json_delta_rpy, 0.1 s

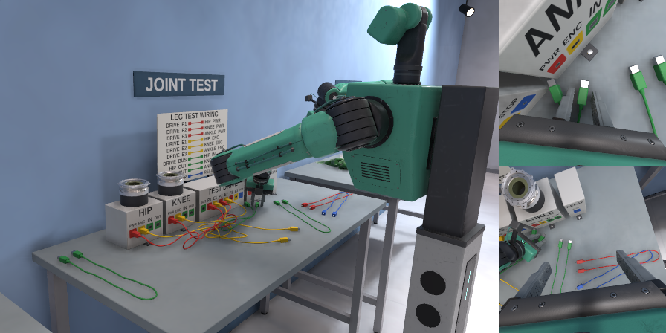R 552 -258 293, 37 1 -93, 0 -100 -1, 110. L 652 -59 17, 31 -23 -92, -77 -63 -10, 29. Camera -418 1121 537, 67 -71 -22, -72 -70 4

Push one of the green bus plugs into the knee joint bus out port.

{}
